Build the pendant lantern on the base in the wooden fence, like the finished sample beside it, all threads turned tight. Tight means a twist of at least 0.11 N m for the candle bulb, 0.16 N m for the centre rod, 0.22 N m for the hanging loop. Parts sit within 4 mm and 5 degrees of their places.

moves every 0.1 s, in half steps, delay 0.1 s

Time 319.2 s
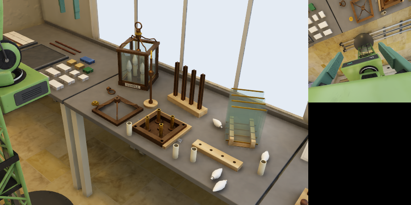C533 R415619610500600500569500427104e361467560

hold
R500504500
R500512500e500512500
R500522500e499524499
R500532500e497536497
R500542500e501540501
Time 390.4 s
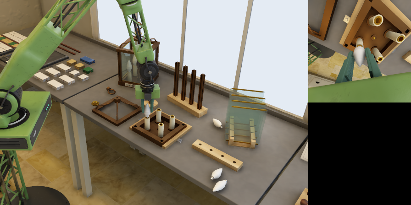C533 R500732584500600500600500501030e462560576

R500500500500580500500
R500500500500578500500
R500500500500578500500
R500500500500578500500
R500500500501578501500
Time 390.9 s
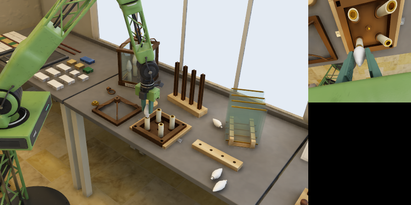C533 R500732584500600500575500434030e462560576

R500500500500578500500
R500500500500578500500
R499500501501580501500
R499500501500580500500
R500500500500578500500
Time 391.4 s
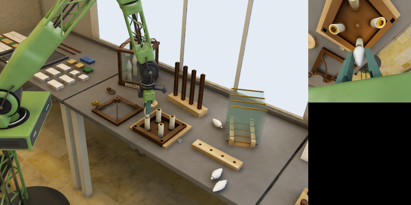C533 R500732584500600500512500401030e462560576

R500500500501578499500
R500500500501578499500
R499500501500578500500
R499500501501578501500
R499500501503578500500
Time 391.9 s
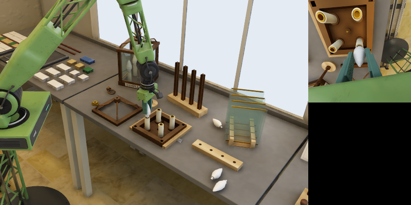C533 R500732584500600499443499418030e462560576

R500500500500578500500
R500500500500578500500
R499500501501580499500
R499500501500580500500
R500500500500578500500
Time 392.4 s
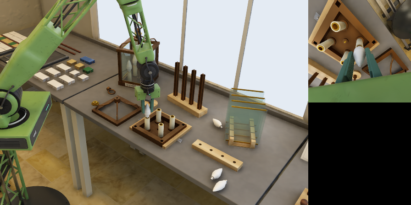C533 R499732584500600500403500478030e462560576

R500500500501578499500
R500500500500578500500
R500500500500578500500
R500500500500578500500
R500500500500578500500
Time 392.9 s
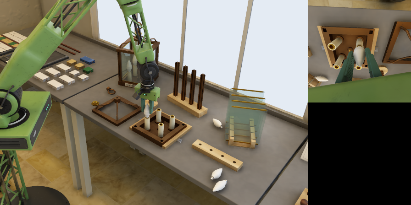C533 R499732584500600500412500548030e462560576

R500500500500578500500
R500500500500572500511
R500500500500546500500
hold
hold
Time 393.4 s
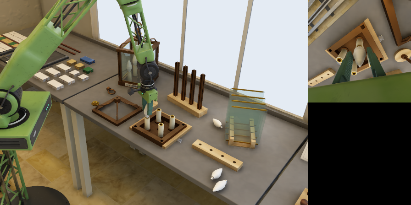C533 R499732584500600500452500588042e462560576

hold
hold
R500500500500468500500
R500500500500436500500
R500500500500422500500
R500500500500422500500
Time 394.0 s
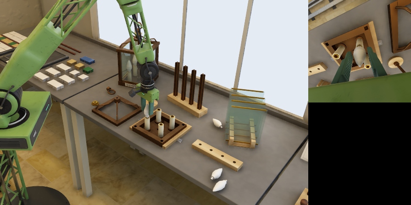C533 R499732584500600500428500569042e462560576

R500500500500422500500
R500500500500422500500
R500500500500422500500
R500500500500422500500
R500500500500422500500
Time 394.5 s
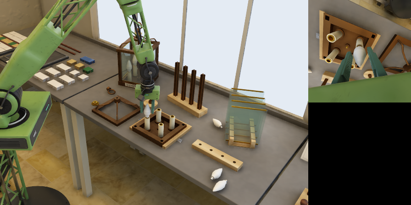C533 R499732584500600500400500504042e462560576

R500500500500422500500
R500500500500422500500
R500500500500422500500
R500500500500422500500
R500500500500422500500
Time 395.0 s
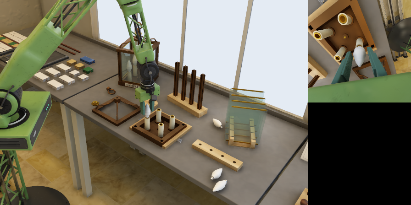C533 R499732584500600500423500436042e462560576

R500500500500422500500
R500500500500422500500
R500500500500422500500
R500500500500422500500
R500500500500422500500
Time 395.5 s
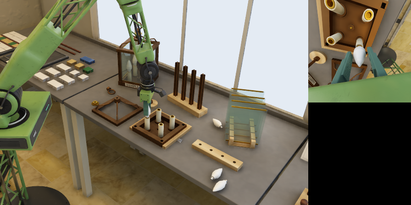C533 R499732584500600500485500401042e462560576

R500500500500422500500
R500500500500422500500
R500500500500422500500
R500500500500422500500
R500500500500422500500
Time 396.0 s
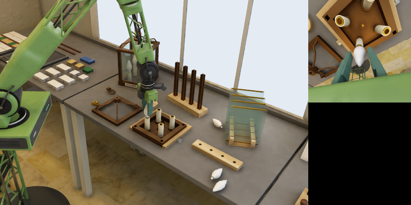C533 R499732584500600500555500416042e462560576

R500500500500422500500
R500500500500420500500
R500500500500420500500
R500500500500422500500
R500500500500422500500
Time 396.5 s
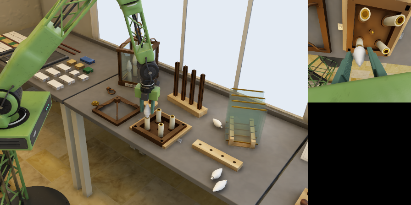C533 R499732584500600500597500475042e462560576

R500500500500422500500
R500500500500422500500
R500500500500422500500
R500500500500422500500
R500500500500428500485
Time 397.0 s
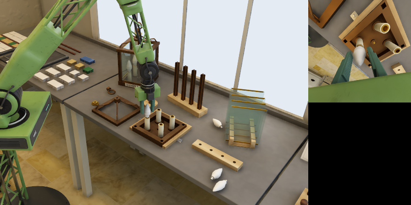C533 R500732584500600500589500546042e462560576

R500500500500454500500
hold
hold
R500500500500506500500
R500500500500532500495
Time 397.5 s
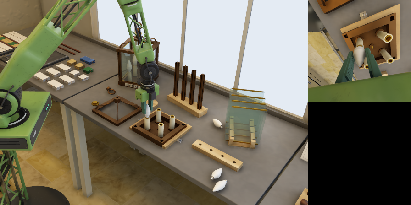C533 R500732584500600500573500568030e462560576

R500500500500562500500
R500500500500576500500
R500500500500578500500
R500500500500578500500
R500500500500578500500
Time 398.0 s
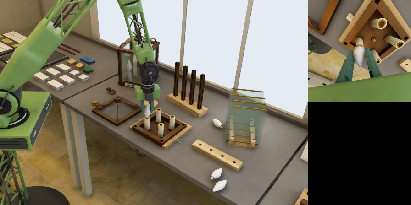C533 R499732584500600500599500515030e462560576

R500500500500578500500
R500500500500578500500
R500500500500578500500
R500500500500578500500
R500500500500578500500
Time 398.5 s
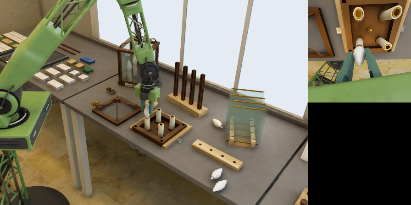C533 R499732584500600500584500446030e462560576

R500500500500578500500
R500500500500580500500
R500500500500580500500
R500500500500578500500
R500500500500578500500
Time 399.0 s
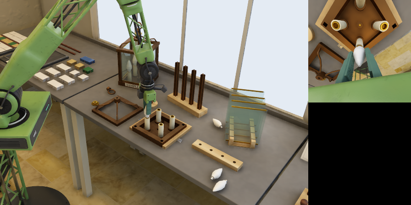C533 R499733584500600500526500403030e462560576

R500500500500578500500
R500500500500578500500
R500500500500578500500
R500500500500578500500
R500500500500578500500
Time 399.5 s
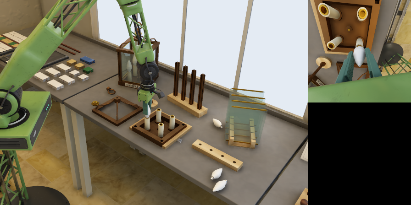C533 R499733584500600500455500411030e462560576

R500500500500578500500
R500500500500578500500
R500500500500578500500
R500500500500580500500
R500500500500580500500
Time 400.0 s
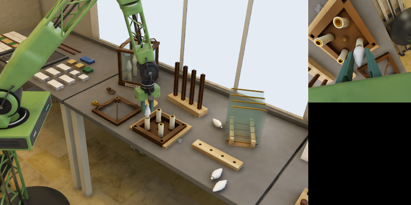C533 R499733584500600500407500463030e462560576

R500500500500578500500
R500500500500578500500
R500500500500578500500
R500500500500578500500
R500500500500578500500
